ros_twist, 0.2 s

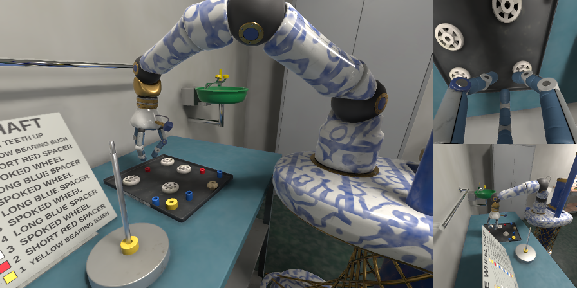R 603 171 93, 12 4 -99, 62 78 10, 27, tips 0 -22 147, 19 11 146, -19 11 147. Base. Camera 147 603 338, 41 -85 -34, -90 -44 1

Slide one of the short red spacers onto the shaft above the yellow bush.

twist: {linear: {x: 0.136, y: -0.134, z: -0.084}, angular: {x: -0.16, y: 0.42, z: -0.16}}
gripper: {position: 0.028}
thumb: {thumb_x: 0.000, thumb_y: 0.000, thumb_z: 0.000}
index: {index_x: 0.000, index_y: 0.000, index_z: 0.000}
middle: {middle_x: 0.000, middle_y: 0.000, middle_z: 0.000}
cmd_vel: {linear: {x: 0.000, y: 0.000}, angular: {z: 0.00}}
